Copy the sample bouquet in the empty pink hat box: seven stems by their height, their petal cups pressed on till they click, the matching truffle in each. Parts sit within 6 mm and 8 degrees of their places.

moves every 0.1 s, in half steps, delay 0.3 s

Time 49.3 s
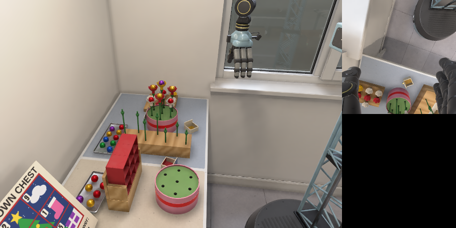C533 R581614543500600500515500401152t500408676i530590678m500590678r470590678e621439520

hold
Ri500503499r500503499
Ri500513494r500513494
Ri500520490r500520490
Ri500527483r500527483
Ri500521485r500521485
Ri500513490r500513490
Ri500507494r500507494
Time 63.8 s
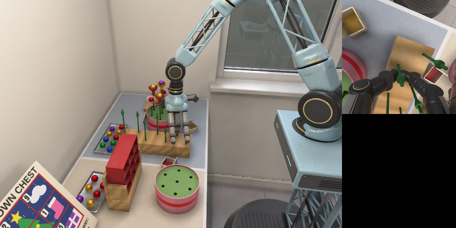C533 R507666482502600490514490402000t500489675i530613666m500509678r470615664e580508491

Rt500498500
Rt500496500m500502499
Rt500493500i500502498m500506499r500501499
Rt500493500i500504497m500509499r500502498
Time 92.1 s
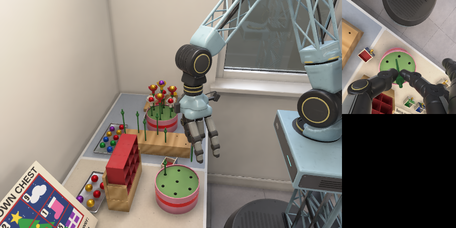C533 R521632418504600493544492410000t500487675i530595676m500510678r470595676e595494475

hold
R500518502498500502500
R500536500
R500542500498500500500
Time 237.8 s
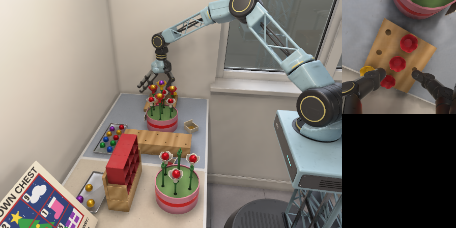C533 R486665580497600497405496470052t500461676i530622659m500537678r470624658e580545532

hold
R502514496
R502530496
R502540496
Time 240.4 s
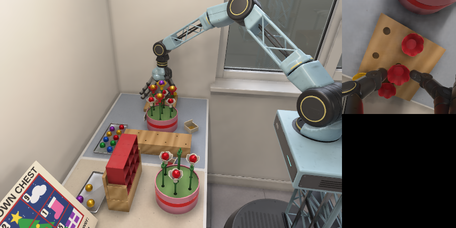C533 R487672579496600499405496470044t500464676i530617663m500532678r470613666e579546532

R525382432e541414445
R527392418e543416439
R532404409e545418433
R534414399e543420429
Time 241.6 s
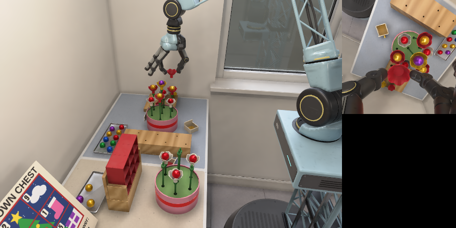C533 R503614529495600500405496470044t500465676i530611668m500532678r470614666e605498492

R525494362
R522498364
R520500364
R518502364
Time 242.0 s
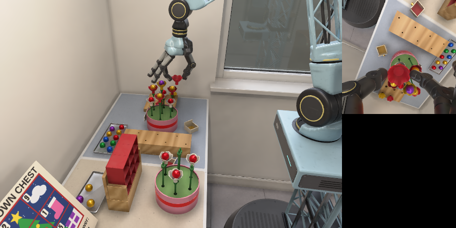C533 R509611501496600500405496470044t500465676i530611668m500532678r470614666e611489474

R517504362
R517504362
R514506364
R514506364
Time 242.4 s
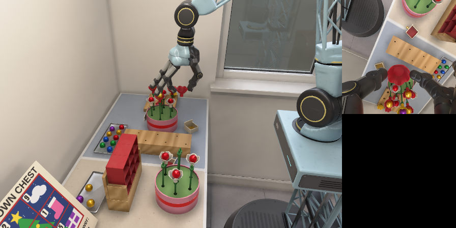C533 R513610472496600500405496470044t500465676i530611668m500532678r470614666e616485458

R512508364
R510510364e490500492
R508512364e478504504
R508518370e466506511
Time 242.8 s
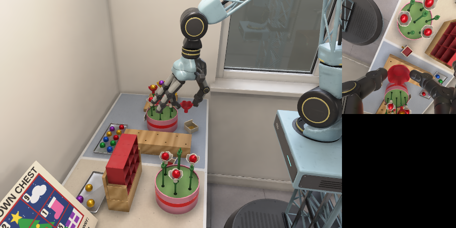C533 R516612444496600500405496471044t500465676i530611668m500532678r470614666e618483447

R508526376498500500500
R506534404
R501540442
R500534476
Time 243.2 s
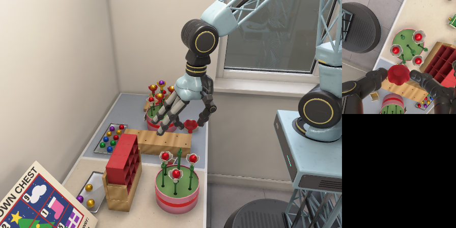C533 R519614416496600500404497471044t500465676i530611668m500532678r470614666e614484446

hold
R500504500
hold
R500500500
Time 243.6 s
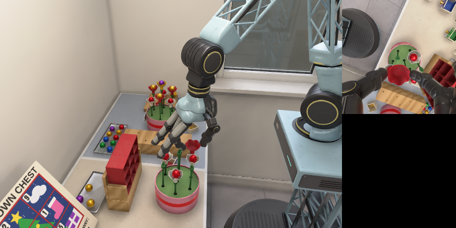C533 R519622401497600500404497471044t500465676i530611668m500532678r470614666e604486450

R502510500
R506528500
R504540500
R502540500
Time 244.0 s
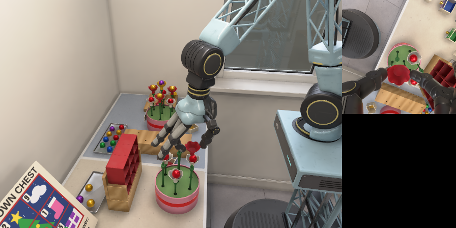C533 R519622401496600499404496471044t500465676i530611668m500532678r470614666e604486450

R500534500
R502528500
R500524500
R500520500
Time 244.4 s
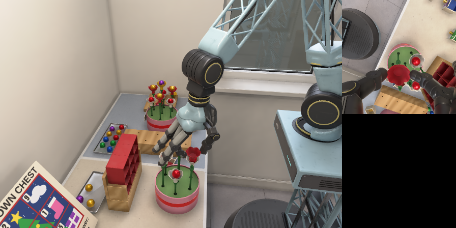C533 R520629401496600499404496471044t500465676i530611668m500532678r470614666e599488451

R500516500
R500508500
hold
hold
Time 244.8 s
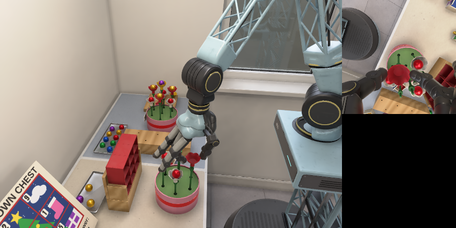C533 R520635401497600499404496471044t500465676i530611668m500532678r470614666e594490452

R500506498
R498510496t500502500m500497500r500502498
R498508496t500501500m500499500r500501499
Rt500499500m500500499r500501500
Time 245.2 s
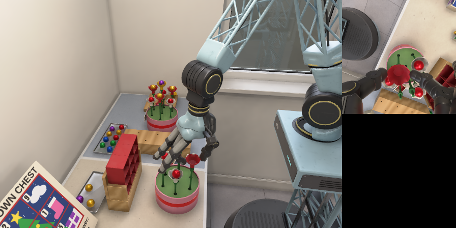C533 R520636401496600499404496471044t500465676i530611668m500532678r470614666e593490452

Rm500501500
R500500502t500499500
Rt500499500m500501500r500501500
Rt500498500m500502500r500498502
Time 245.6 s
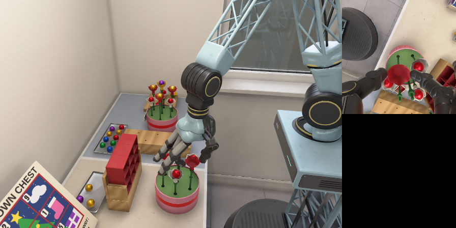C533 R520637400496600499404496471046t500464676i530611668m500533678r470612668e592491453

Rr500499501
Ri500503498m500502500r500503498
Ri500508494r500508494
Ri500511492
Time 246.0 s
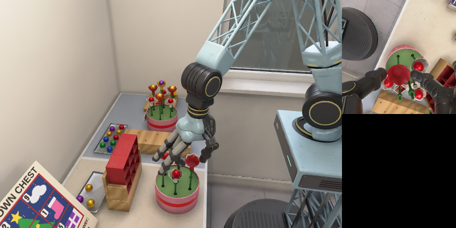C533 R520637401496600499404496471049t500463676i530611668m500535678r470614666e592490453

Ri500510493r500506495
Ri500506495r500506495
R500498500
R500488502i500503498r500503497
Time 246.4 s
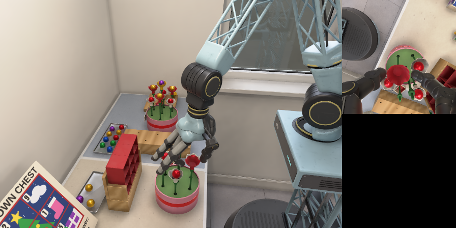C533 R520637401496600499404496471051t500462676i530618663m500536678r470618663e592490453

R500476502i500503497
R492472500i500503497r500502498
R480474494500500498500r500504496
R462488491502500496500i500501499e462516515
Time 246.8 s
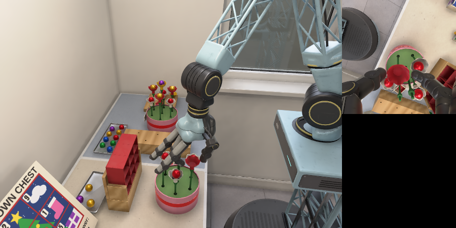C533 R520636401496600499404496471051t500462676i530621660m500536678r470623659e592490452

R456502487502500494500e442526517
R460516489
R474524492
R488526496500500500500
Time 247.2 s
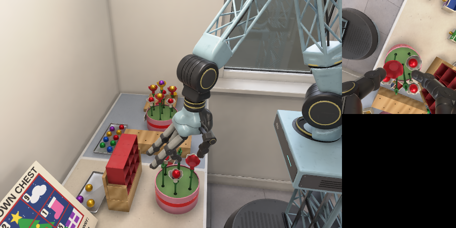C533 R516631400497600500404497471051t500462676i530624657m500536678r470622659e592491453

R496526500
R500522500
R502520498
R502520500
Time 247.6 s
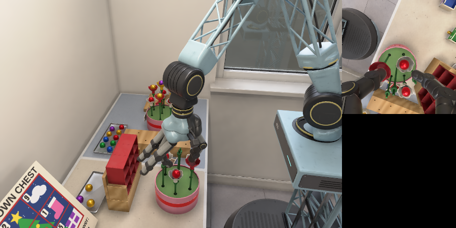C533 R510636398500600500404500471051t500462676i530624657m500536678r470622659e582495455

R500522502
R500520502t500498502
Rt500497502
Rt500496503
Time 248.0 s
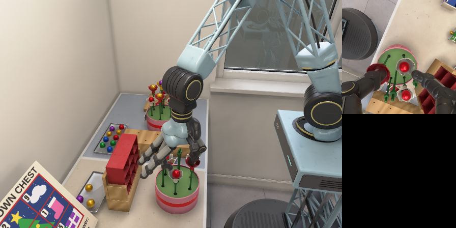C533 R510638398501600500404501471050t500463675i530624657m500536678r470622659e579497455

hold
R500516502t500495503
R500494502
R500466500
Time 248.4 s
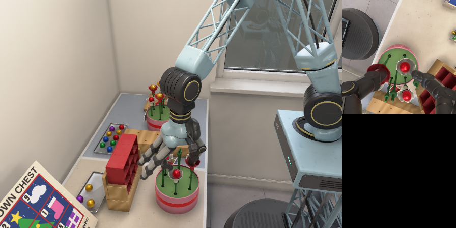C533 R510639398502600501404502471050t500463674i530624657m500536678r470622659e578497455

R502430502498498506500
R500408508500496504500t500501499e566468501
R491422536500498502500t500502499
R483448570500506500500t500502499
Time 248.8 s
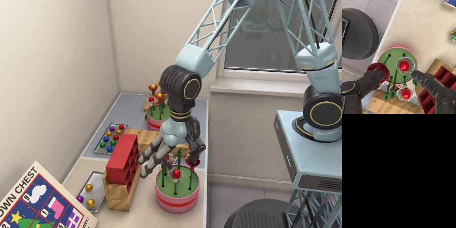C533 R510636398501600501404501471054t500459677i530624657m500536678r470622659e581496455

R470474601498522498500
R458494617498538498500
R450508623500546500500
R448516623502548500500
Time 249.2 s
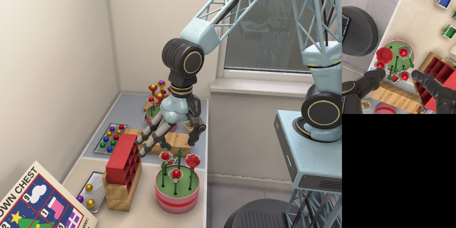C533 R508621405499600501404499470053t500460676i530624657m500536678r470622659e594490455

R448518621502550502500e473518540
R444524621502552502500
R444526621502554502500
R442526619502556502500
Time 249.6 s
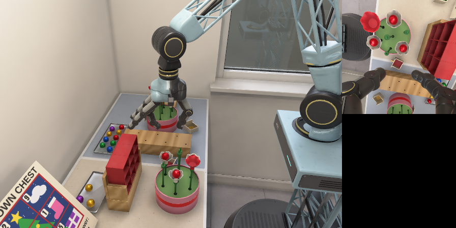C533 R499621430500600500400500501052t500461676i530624657m500536678r470622659e593491461

R442528619502556502500
R444528619502556502500
R446530619502558502500e455538539
R446530619502558502500e455540541
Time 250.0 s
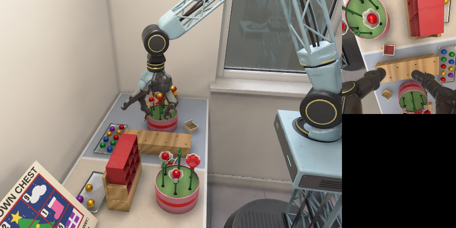C533 R487626455499600500408499539052t500461676i530624657m500536678r470622659e585497470

R448532621502560502500e453542537
R450534619504560502500e453544533
R454534619504562502500
R458536621504562502500
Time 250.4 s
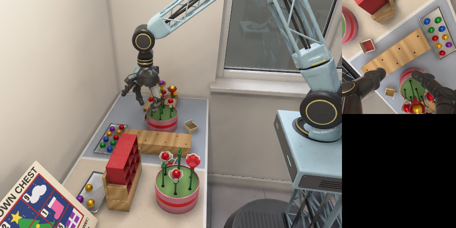C533 R475632480499600500432499573052t500461676i530624657m500536678r470622659e576504479

R462536623502564502500
R468538625502564502500
R480540628504564500500e463556539
R492542626504566500500
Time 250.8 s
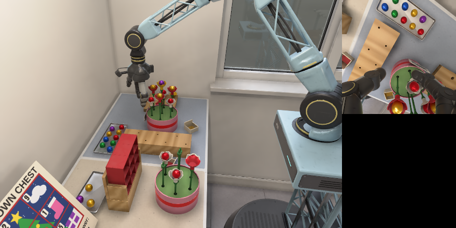C533 R466639506500600502470498596052t500461676i530624657m500536678r470622659e566514486

R508542624502566502500
R524544620502562502500
R550546611504554500500
R570548595504544500500e517512538
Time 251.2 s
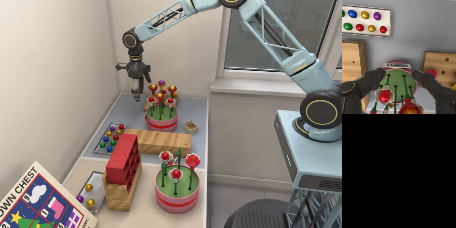C533 R461647532501600502518497598052t500461676i530624657m500536678r470622659e558527494

R587548574502528500500
R591548552502512500500
R566546525502498500500
R538540509500490500500
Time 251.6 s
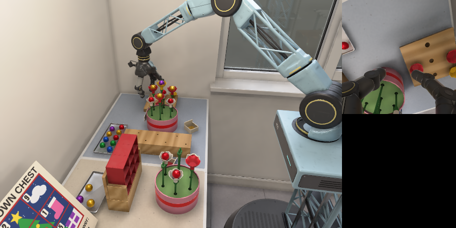C533 R470657555502600503555497584052t500461676i530624657m500536678r470622659e557533502

R514524502500492500500
hold
R500498498
hold
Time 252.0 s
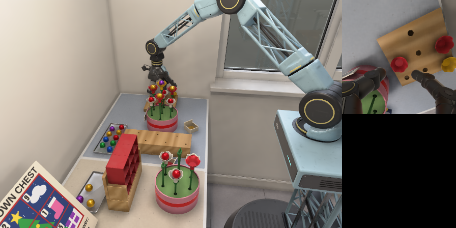C533 R484666563502600503557497582052t500461676i530624657m500536678r470622659e563532507

R500504500
R500516500
R498530498
R498540498
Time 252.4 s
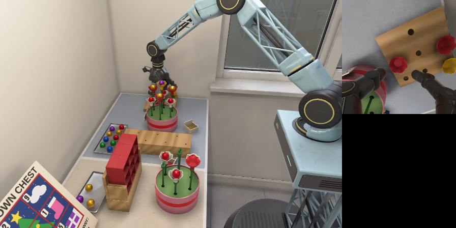C533 R485668563502600503556496583052t500461676i530624657m500536678r470622659e563533508

R500542498
R500538500
R500530500
R500518500
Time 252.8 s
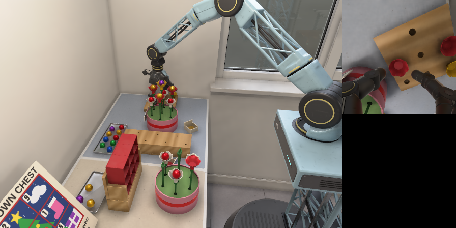C533 R484673563502600503556496583052t500461676i530624657m500536678r470622659e561535509

hold
hold
hold
Rt500502500m500498500r500503497
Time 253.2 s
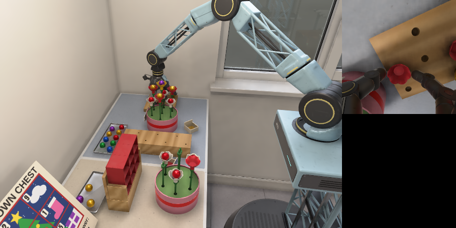C533 R484680563502600503556496583052t500461676i530624657m500536678r470622659e559539510

Rt500505500m500495500
Rt500506500m500495500
Rt500506500m500495500
Rt500502499i500499501m500497499r500503497
Rt500502499i500495505m500495498r500500499
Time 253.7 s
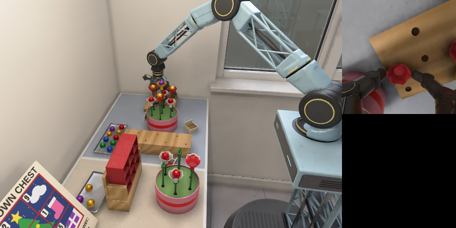C533 R485679563502600503556496583049t500462676i530624657m500535678r470621660e559539510

R500494500t500503499i500493506m500493498r500498501
R500472500i500493506m500494499r500499501
R496446498t500504499r500501499e518474492
R484414494i500496503r500502498
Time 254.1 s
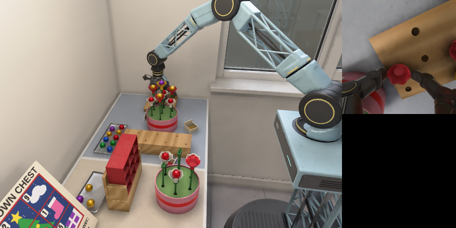C533 R485679563502600503556496583045t500464676i530622659m500533678r470618662e559539510

R466392487
R446384477r500497502
R433390463i500498501r500495504
R427400449500498498500e485486464
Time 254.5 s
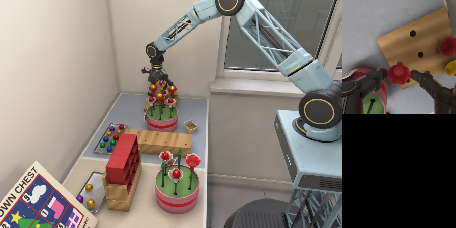C533 R482666562501600503556496583044t500465676i530615665m500532678r470617664e562534508

R425404435500496500500i500497502r500497502
R433412419r500499500
R442422403498498500500
R456432389500496498500r500499501
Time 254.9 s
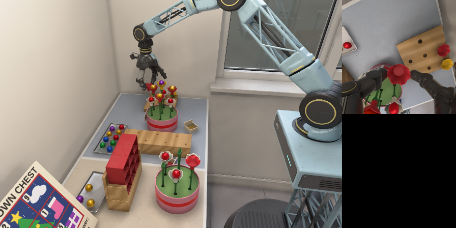C533 R469643553502600504555496583044t500465676i530613666m500532678r470613667e560528500

R468442381
R484452374500498500500e513458442
R498462370498498500500
R512470368498496500500r500501499
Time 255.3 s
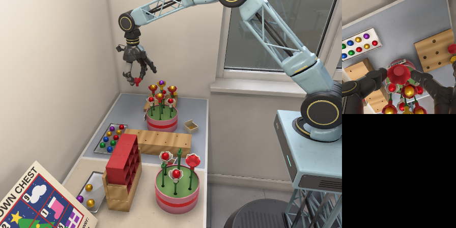C533 R458628533502600504553496585044t500465676i530611668m500532678r470612667e558523489

R520476366
R528482366
R536486369500498500500r500499500e537456447
R542492369
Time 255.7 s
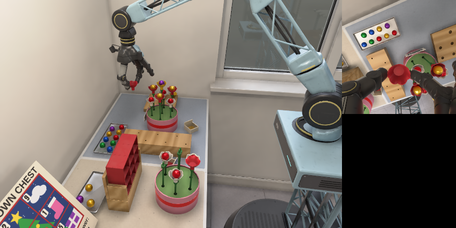C533 R458620505501600504552496585044t500465676i530611668m500532678r470611668e562513476

R546492371498496498500
R548496371
R550496373
R554498373500498500500
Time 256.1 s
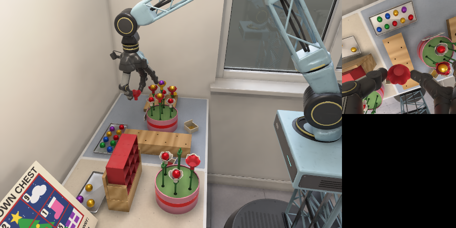C533 R466618477501600504551496586044t500465676i530611668m500532678r470610668e570504463

R556498375500496500500
R558500375e539478463
R558500375498498498500e535480467
R556500375498498498500e533482465
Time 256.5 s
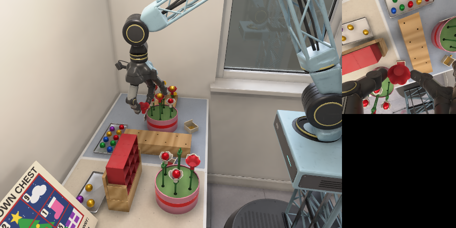C533 R477617451501600504549496587044t500465676i530611668m500532678r470610668e578496452

R554500375e529486465
R548504383498498498500
R540508397
R525520426498498500500
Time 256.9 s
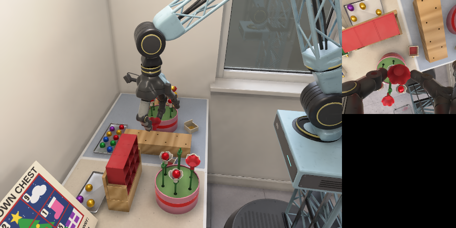C533 R489617424501600504548496588044t500465676i530611668m500532678r470610668e586492443

R511530460
R504524486
hold
hold
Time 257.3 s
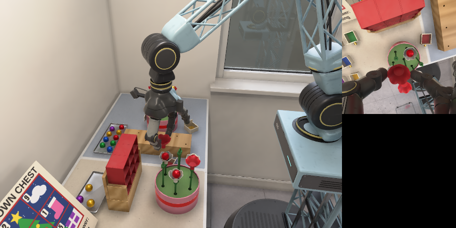C533 R496620405501600504547496588044t500465676i530611668m500532678r470610668e589491437

hold
R498500502
hold
hold
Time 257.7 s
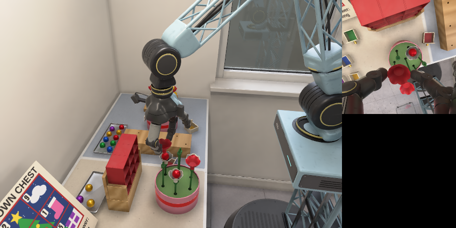C533 R497622404501600503547497588044t500465676i530611668m500532678r470610668e587491437

R498500502
hold
hold
hold
R498518500
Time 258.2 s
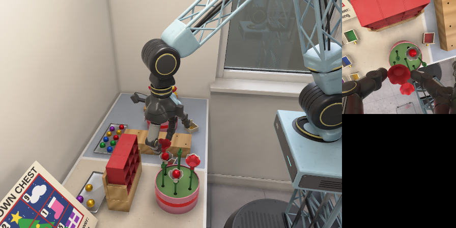C533 R496622404501600503547497588044t500465676i530611668m500532678r470610668e587491437

R496538502
R496546502
R498540500
R502530500
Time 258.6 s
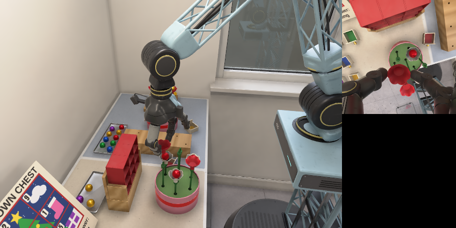C533 R496625405501600503547497588044t500465676i530611668m500532678r470610668e586492437

R502526500
R500522500
R500520500
R500512500
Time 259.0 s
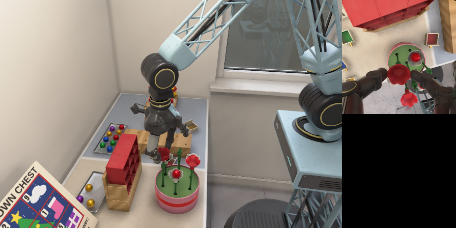C533 R496633405502600503547497588044t500465676i530611668m500532678r470610668e581494436

hold
hold
hold
hold
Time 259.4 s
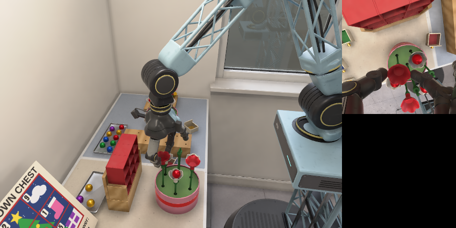C533 R496636405501600503547497588044t500465676i530611668m500532678r470610668e579495436

R498504498
R496510496t500503500m500496500
Rt500501500m500499500
R498504500t500499500m500500499
Rm500500499
Rt500499500m500501500
